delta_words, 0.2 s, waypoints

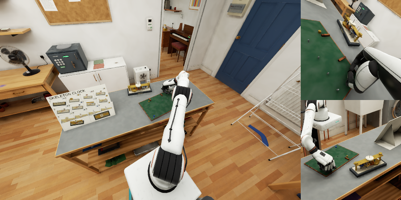R 184 768 863, 0 100 0, -83 0 55, 0, tips 24 52 155, 26 78 157, 9 63 91, -14 58 81, -31 58 74. Camera 783, 0 72 70, 100 0 0

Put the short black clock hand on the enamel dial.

R down 1t501507497i501494497m500501499r500502498l500501499
